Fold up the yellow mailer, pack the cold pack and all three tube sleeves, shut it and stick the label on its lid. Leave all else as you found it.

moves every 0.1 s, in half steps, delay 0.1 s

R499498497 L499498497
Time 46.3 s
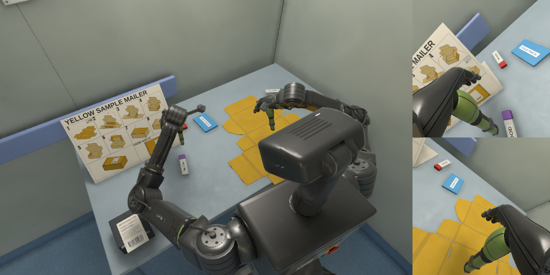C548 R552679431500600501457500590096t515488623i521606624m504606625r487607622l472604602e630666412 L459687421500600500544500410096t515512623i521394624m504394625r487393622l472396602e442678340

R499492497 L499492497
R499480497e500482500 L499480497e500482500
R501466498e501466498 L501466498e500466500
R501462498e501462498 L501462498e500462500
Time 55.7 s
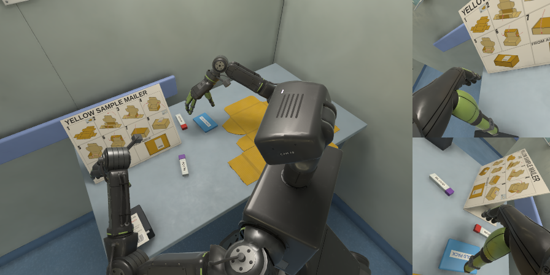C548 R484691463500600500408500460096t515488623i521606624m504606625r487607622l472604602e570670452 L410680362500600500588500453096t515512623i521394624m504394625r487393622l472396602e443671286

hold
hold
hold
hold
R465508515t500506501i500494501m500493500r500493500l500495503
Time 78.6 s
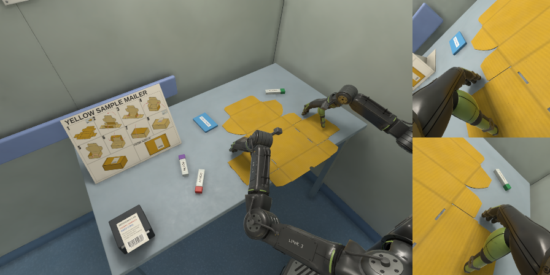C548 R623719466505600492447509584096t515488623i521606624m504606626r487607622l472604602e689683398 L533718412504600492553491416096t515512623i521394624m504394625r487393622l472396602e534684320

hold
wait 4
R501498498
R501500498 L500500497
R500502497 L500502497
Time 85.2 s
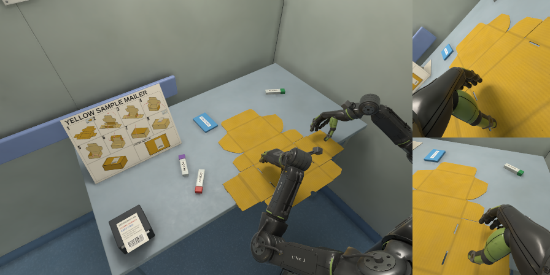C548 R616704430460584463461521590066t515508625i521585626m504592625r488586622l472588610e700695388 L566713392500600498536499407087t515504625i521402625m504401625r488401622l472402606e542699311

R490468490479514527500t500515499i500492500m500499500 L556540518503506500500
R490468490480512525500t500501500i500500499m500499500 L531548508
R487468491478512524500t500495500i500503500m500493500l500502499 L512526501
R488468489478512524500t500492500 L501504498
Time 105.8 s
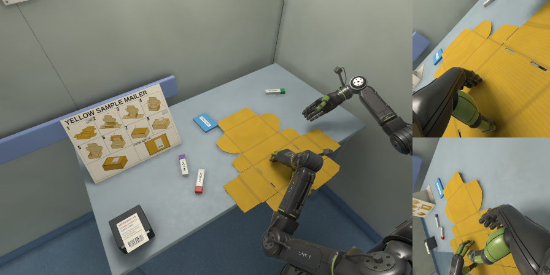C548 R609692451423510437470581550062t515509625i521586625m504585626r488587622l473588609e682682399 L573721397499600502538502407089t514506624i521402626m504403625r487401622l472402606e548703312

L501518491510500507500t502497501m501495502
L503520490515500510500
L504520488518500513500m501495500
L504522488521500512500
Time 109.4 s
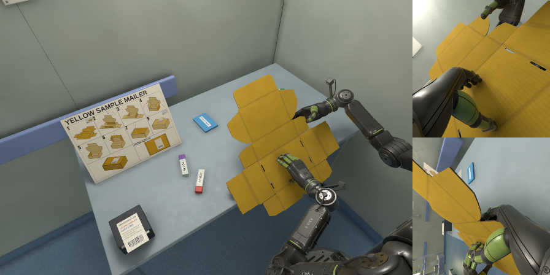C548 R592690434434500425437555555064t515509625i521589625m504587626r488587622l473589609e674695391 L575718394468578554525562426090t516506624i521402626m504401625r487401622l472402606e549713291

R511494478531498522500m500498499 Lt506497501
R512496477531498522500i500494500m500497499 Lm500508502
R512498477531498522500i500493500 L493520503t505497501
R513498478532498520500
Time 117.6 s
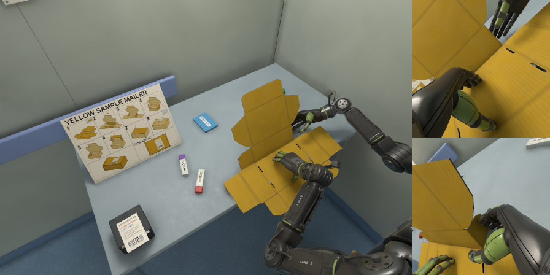C548 R591708441431537438449537578062t515508625i521585625m504585625r488587622l473588609e677697389 L575720395488597521536524410088t515505624i521402626m504402625r487401622l472402606e549708305

R508510499522490513500 L491522506480502490500
R514512498526490516500 L490524507477502488500
R517512497524492515500 L491524506477500488500t498496501
R522512496524494515500 L492524504478500487500m501491501
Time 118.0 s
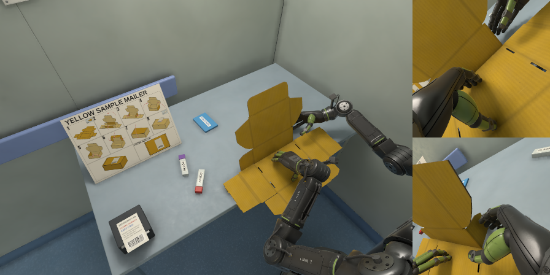C548 R593710440431540439441519579062t515508625i521585625m504585625r488587622l473588609e679700386 L574720396494599511537513408088t515505624i521402626m504403625r487401622l472402606e550706309

R523512495522496513500 L492524504479502488500
R513508495514498508500e531506495 Lm500490501
R501502498505498503500e541486515 L494522498492500497500
R499500502e543474523
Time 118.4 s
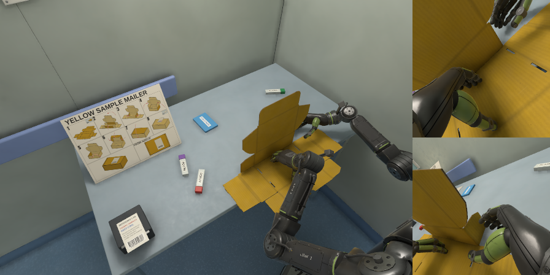C548 R597712439430542443438504578062t515508625i521585625m504585625r488587622l473588609e685701385 L574720396499600502537502407088t515505624i521402626m504402626r487401622l472402606e550705312

Re538472522 Lm500491500
R497500500e535470520
Re532470520
R497500500e529468521
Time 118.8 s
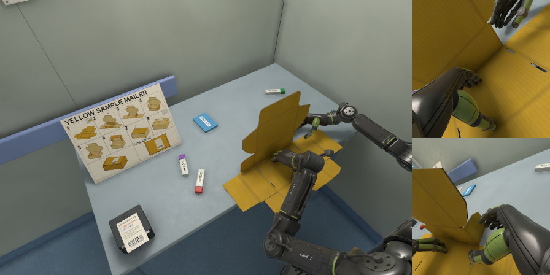C548 R597712439430542442438504578062t515508625i521585625m504585625r488587622l473588609e693695389 L574720396499600502538502407088t515505625i521402626m504401626r487401622l472402606e550705311

Re527466521
R497500500e523466519
R505498496t500492500i500508500m500508500r500507500l500506498e527470514 Lm500492500
R534486480t500481499i500520499m500520500r500519500l499515493e555482495
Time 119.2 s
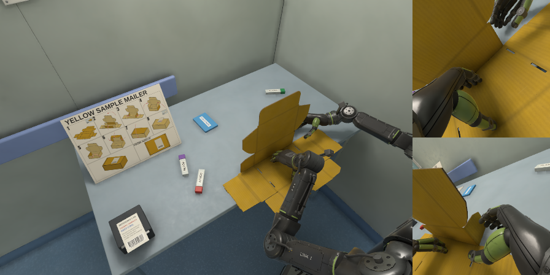C548 R597712439430542442438503578062t515508625i521585625m504585625r488587622l473589609e698688393 L574720396499600502538502407088t515505625i521402626m504401626r487401622l472402606e550705311

R556476463504502498500t500481498i500519499m500519500r500516500
R546476456518508496500r500510499l500509495
R523482457529510494500r500504499 L494522498494504498500m500493500
R509484457533510494500 L488522496494516498500
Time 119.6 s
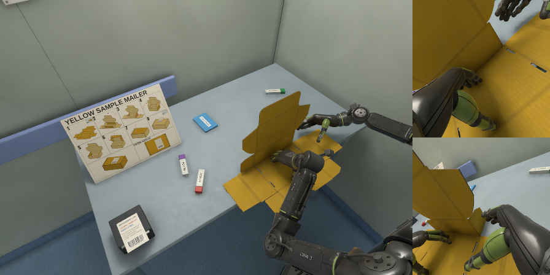C548 R607708432428548450441497581096t515488623i521605625m504606625r487605622l473600604e715684389 L574720396499600502537502407088t515505625i521402626m504400625r487401622l472402606e550705311

R503486458533512494500l499504498 L483522496496528499500m500493500
R502488462531510495500 L483520496496532499500m500493500
R502488467528508495500 L485520494493530500500
R500490466526508494500e520510480 L485520494494528498500t495497500m501495500e472488485
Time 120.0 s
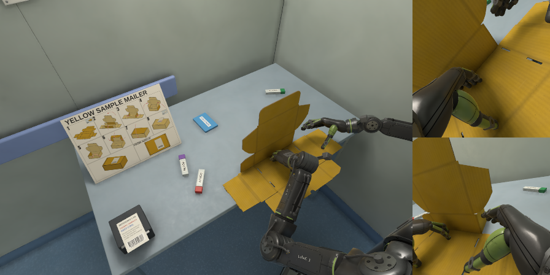C548 R608705425427561469447479582096t515488623i521604625m504606625r487607621l472604602e725677387 L572721396499600501520501402089t518504625i521402626m503399625r487401622l472402606e545703309

R500492463528510495500e513542465 L485520494494530498500
R500494463531510495500e506556457 L485520494493532500500t496498500
R495496462533512494500e496564453 L487520493493534500500t496499500m502497501
R491500461535512493500e487572446 L487520493494536498500t496499500
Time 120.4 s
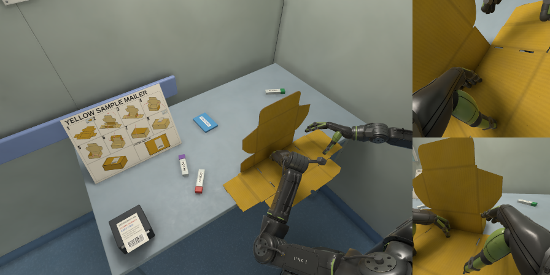C548 R609704417428569488452463580096t515488623i521604625m504606625r487607621l472604602e726688379 L569721395499600500499500400088t515503625i521402626m503399624r487401622l472402606e539700307

R489502460535512493500e479572443 L487520493494536498500t497500500
R489504460536512494500e477568439 L489520492493536500500m503499502
R490504459535514496500e474566437 L489520492493538500500m503500502
R490504459535514496500e472562433 L491520491491534499500t499500500m503501502
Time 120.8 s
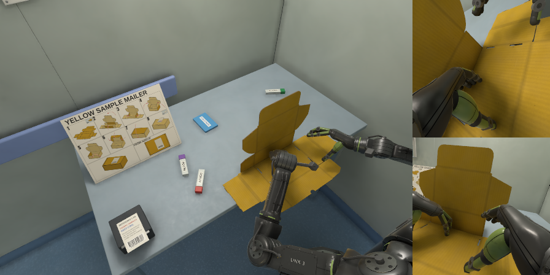C548 R607704409431572513457445572096t515488623i521604625m504606625r487607621l472604602e722703366 L566721395499600501474500403089t513503625i521402626m502397625r487401622l472402606e534696305

R490504459536512494500e469558426 L499520492491520499500m504502502
R490504459536512494500 L503520492m504504502
R492504460535512493500 Lt501501500m504505502
R490504459535512493500 L505520493490504500500t501501499m505506501
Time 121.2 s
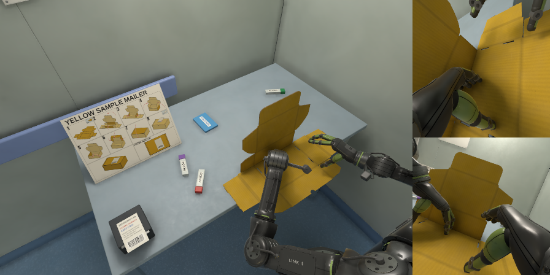C548 R605705401437567538461430559096t515488623i521604625m504606625r487607621l472604602e715714349 L565721395499600501464501407090t513504625i521402626m502396625r487401622l472402606e533696305

R491504457536514494500 Lt501502499m505507501
R495506452532512496500 Lt501502499m505508501
R503508434521508498500e492506391 Lm504509502
R514514419511504498500e506490384 Lt501501500m504509502
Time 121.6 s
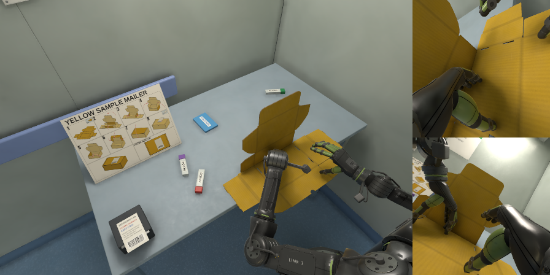C548 R604706391443558558462419544096t515488623i521604625m504606625r487607621l472604602e710719326 L565721395499600501463500407091t514505624i521402626m504397624r487401622l472402606e534695305

R519532418e512476376 Lt501500500i500499499m503510502
R516542430e512470390 Lm503511502
R508528461 Lt501499501
Lm502511502
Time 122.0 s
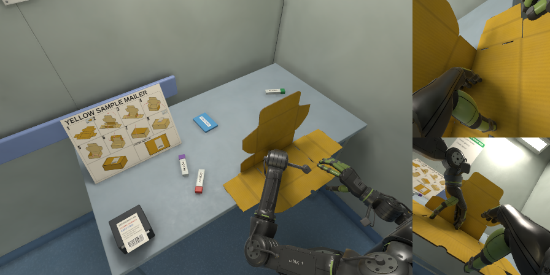C548 R607712375444557560462418542096t515488623i521604625m504606625r487607621l472604602e712714304 L565721395500600501463501407090t515506624i521401625m505399625r487401622l472402606e534696305

Lm501511502
Li500500501
R499500502 Lt500499500m501511502
hold
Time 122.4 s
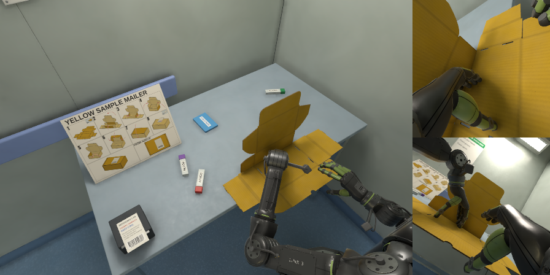C548 R607712375444557560462418542096t515488623i521604625m504606625r487607621l472604602e712714304 L566720395500600501463501407090t515506624i521401625m505400625r487401622l472402606e534695305

Li500501500m500511502
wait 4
Lm501511502
hold
hold
Lm500511501
hold
Lm500512501
hold
hold
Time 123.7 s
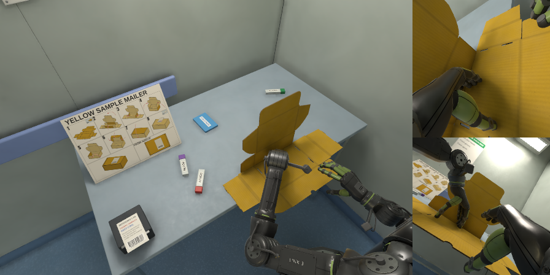C548 R607712375444557560462418542096t515488623i521604625m504606625r487607621l472604602e712714304 L566720395500600501462501407088t515505624i521402626m504401625r487401622l472402606e534696305

Lm501511501
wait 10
R503506502505502506500e503496495
R506518499510502510500
R502524497513500512500
R504524498517500517500
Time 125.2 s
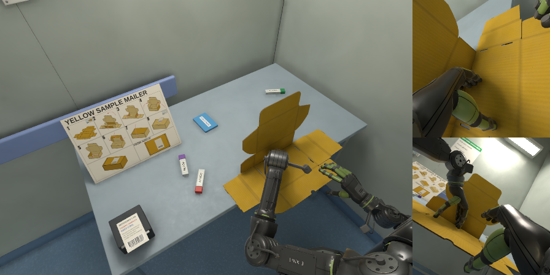C548 R608715374441549564467413537096t515488623i521604625m504606625r487607621l472604602e715714308 L566720395500600501462501407088t515505624i521402626m504402625r487401622l472402606e534695305

R503524502522500521500 Lm501510501
R491514523522500521500
R474496543517500517500
R476466537 Lm501509502
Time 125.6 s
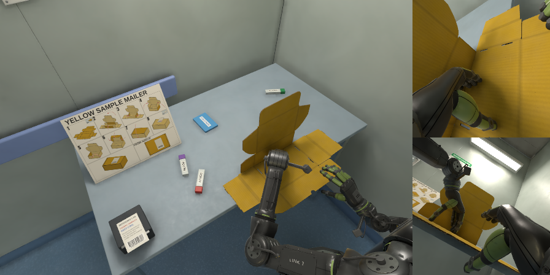C548 R606717379435529570481404522096t515488623i521604625m504606625r487607621l472604602e716716326 L566720395500600501462501407088t515505624i521402626m504403625r487401622l472402606e534695305

R487440518498500499500
R488438513488500486500e471506430 Lm501508502
R482444522481500482500e432510388
R482444522486498492500t500505502e459512478 Lm501507502
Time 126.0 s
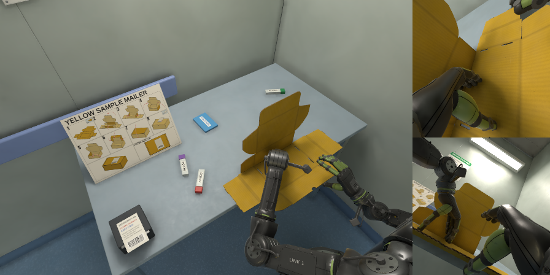C548 R603706383438540568474408530096t515483621i521604625m504606625r487607621l472604602e708718313 L566720395500600501462501407088t515505624i521402626m504403625r487401622l472402606e534695305

R486468517487498491500t500507502e514508608
R490498517484500481500t500508503e525502633
R490506517482500480500t500508503e502500587 Lt500501500m500507501
R488496521480500480500t499508502
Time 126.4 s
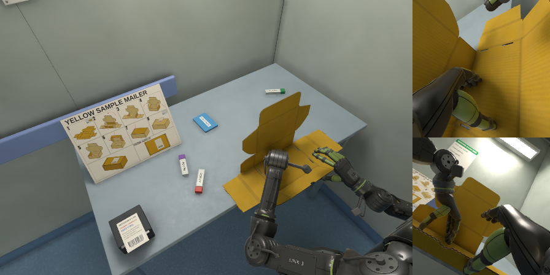C548 R600703386442552563466415539096t516485622i521604625m504606625r487607621l472604602e709719333 L566720395500600501462501407087t515505624i521402626m504404625r487401622l472402606e534695305

R484494526475498477500t499508502
R482496529474498474500 Lm501505502
R482496532473498473500t499507503
R484500530473500473500
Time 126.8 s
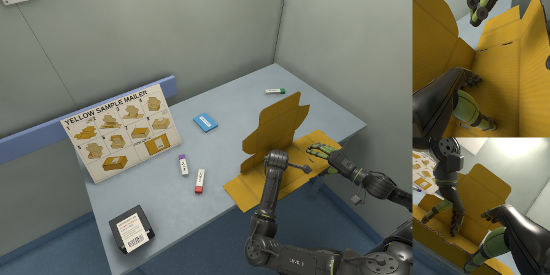C548 R598702391453573550451431554096t516488623i521604625m504606625r487607621l472604602e701719350 L566720395500600501462501407088t515505624i521402626m504403625r487401622l472402606e534695305

R485504531473500473500 Lm501505501
R485506531471500475500
R487506532473500476500t497504501 Lm501505501
R489508529474500474500t497504501 L500520493m501505502
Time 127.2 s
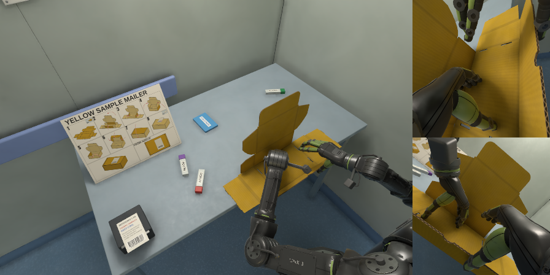C548 R595703396468589533440454565096t517489624i521604625m504606625r487607621l472604602e687717362 L566720395500600501462501407089t515505624i521402626m504402625r487401622l472402606e534695305

R490512527473502473500t496504501 Lt500499500
R490514525471502475500t495504501e451474548 Lm501505502
R491516523471500475500t495504501e457470546
R495520521473500473500t496504501e458474534
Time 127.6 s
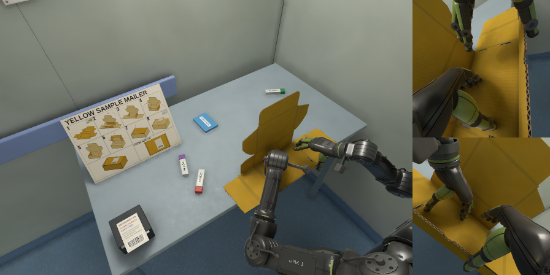C548 R594706399486598514433480572096t516488623i521604625m504606625r487607621l472604602e676711372 L566720395500600501462501407088t515505624i521402626m504401625r487401622l472402606e533695305

R496524517471502475500t495504501e465474532
R495532507473502476500t495504501e476472534
R498540499473502476500e485474531
R499546494471500475500e487478525
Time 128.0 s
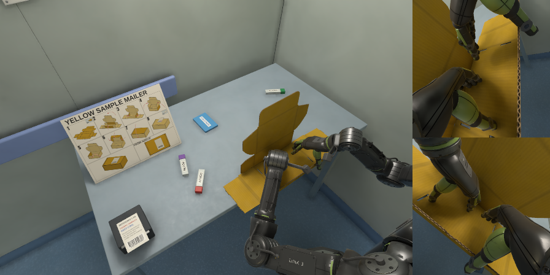C548 R594711399506600494432508573096t512487622i521604625m504606625r487607621l472604602e670705379 L566720395500600501462501407088t515505624i521402626m504401625r487401622l472402606e533695305

R499544492473502476500t499506502e487478522
R499530494482502484500t501506502e491486513
hold
Rt503504501 Lm502505502
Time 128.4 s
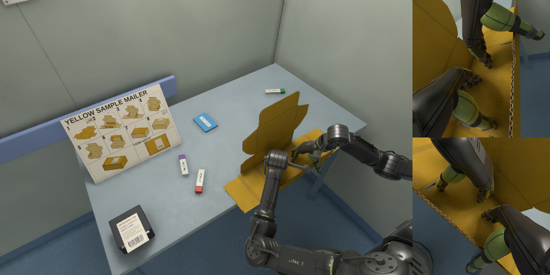C548 R595716397517597481434526571096t512489623i521604625m504606625r487607621l472604602e668702383 L566720395500600501462501407088t515505624i521402626m504402625r487401622l472402606e533695305

R498508503t503504501
Rt503503501 Lm502505501
hold
Rt503502501
R499506502
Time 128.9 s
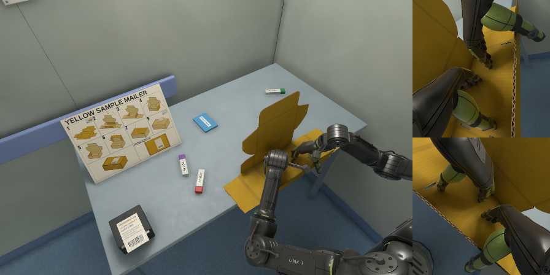C548 R595716397517597481434525571096t515488623i521604625m504606625r487607621l472604602e668702383 L565720395500600501463500407088t515505624i521402626m504402625r487401622l472402606e533695305

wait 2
Lm501504502
Lt500501500
R498512503
R497516505
R497520505
R499522504t501504501
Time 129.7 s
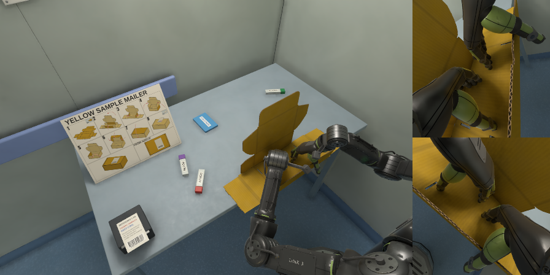C548 R594717397517597482434525571096t516488623i521604625m504605625r487607621l472604602e668702382 L565720395500600501463500407089t515505624i521402626m504401625r487401622l472402606e533695305

R500524503 Lt500499500
R500526503t501505501m501503500
Rt500505501m501504500
Rt500506501 Lm502506502
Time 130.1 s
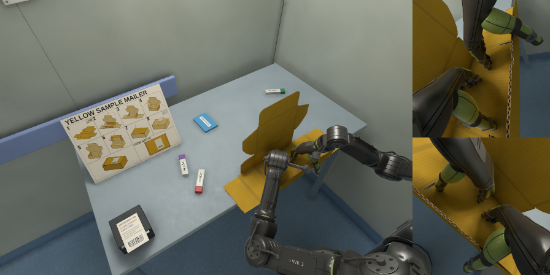C548 R594718397516597483434523571096t517491623i521604625m504603625r487607621l472604602e668702382 L566720394499600501463500407089t515505624i521402626m504401625r487401622l472402606e533695305

Rm501506500
Rt499503501
R500526503t499500500m501507501
R500528503t499500500
R502530501m501508500
Rm501509500
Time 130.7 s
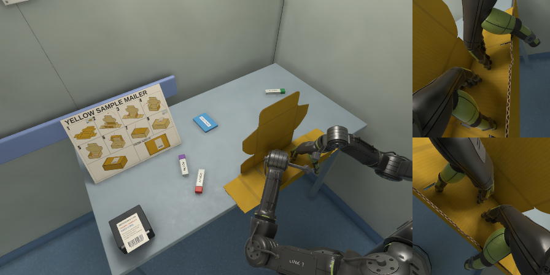C548 R594718397515597484434522571096t516492623i521604625m504603626r487607621l472604602e668703382 L566720394499600501463501407088t515505624i521402626m504401625r487401622l472402606e533695305

Rm501510499 Lm502507502
Rm501510499
Rm501511499 Lm502507501
Rm501511499
Rm501512499
hold
Rm501513498 Lm503508501
Rm502514498 L501520496492502501500
hold
Rm502515498
